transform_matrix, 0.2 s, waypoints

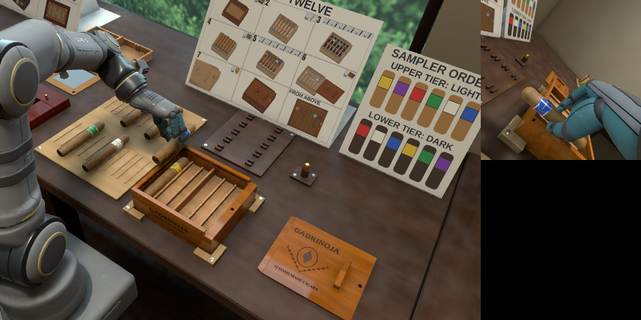R 391 -24 83, 0 -33 -94, -1 -94 33, 7, tips 13 26 104, 14 54 105, 6 37 53. Base. Camera -89 -425 656, 63 33 -71, 53 -85 8
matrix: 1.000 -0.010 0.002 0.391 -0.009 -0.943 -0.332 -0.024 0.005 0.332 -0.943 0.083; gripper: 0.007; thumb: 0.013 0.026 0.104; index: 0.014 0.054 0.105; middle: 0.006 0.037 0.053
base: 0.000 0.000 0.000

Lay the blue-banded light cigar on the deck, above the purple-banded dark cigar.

matrix: 1.000 -0.008 -0.001 0.364 -0.008 -0.910 -0.415 -0.091 0.002 0.415 -0.910 0.089; gripper: 0.000; thumb: 0.013 0.036 0.101; index: 0.015 0.044 0.102; middle: 0.006 0.038 0.053
